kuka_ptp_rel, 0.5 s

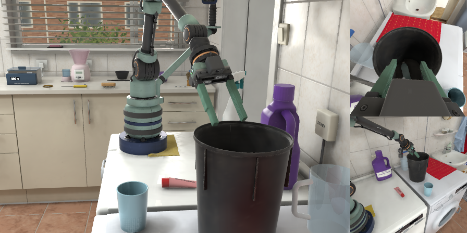R joints 27 12 105 18 6, 499 -257 265, 63 -32 -70, -52 -85 -8, 56. Camera 870 -901 475, -60 75 -28, 78 63 1

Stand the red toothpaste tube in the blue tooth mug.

PTP_REL {A1 1.40, A2 -11.41, A3 9.83, A4 2.54, A5 18.88}
